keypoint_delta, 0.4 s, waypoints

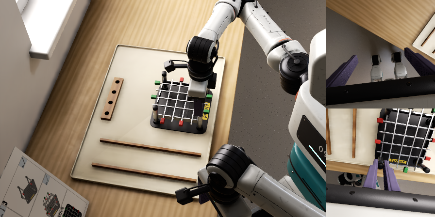R 63 1153 852, 0 100 0, 20 0 98, 15. L 86 997 420, 0 100 0, -44 0 90, 128. Camera 1260, -3 80 60, 100 4 0

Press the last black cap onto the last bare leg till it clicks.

R501506500501500515495500486 L500501500
